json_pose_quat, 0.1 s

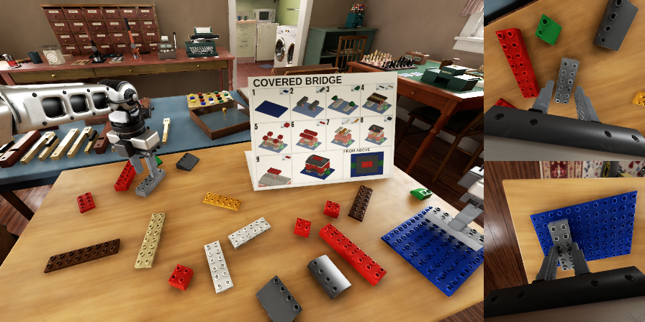R 238 -538 51, 0 1 -100, -21 98 1, 25. L 596 113 51, 0 0 -100, -54 -84 0, 38. Base. Camera 123 -24 409, 76 -22 -62, -28 -96 0
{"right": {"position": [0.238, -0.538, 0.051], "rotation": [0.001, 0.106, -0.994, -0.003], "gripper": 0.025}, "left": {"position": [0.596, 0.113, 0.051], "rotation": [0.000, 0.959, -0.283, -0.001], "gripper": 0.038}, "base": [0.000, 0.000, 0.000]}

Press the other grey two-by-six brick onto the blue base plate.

{"right": {"position": [0.237, -0.543, 0.046], "rotation": [0.001, 0.098, -0.995, 0.000], "gripper": 0.015}, "left": {"position": [0.597, 0.113, 0.050], "rotation": [0.001, 0.960, -0.279, -0.001]}}
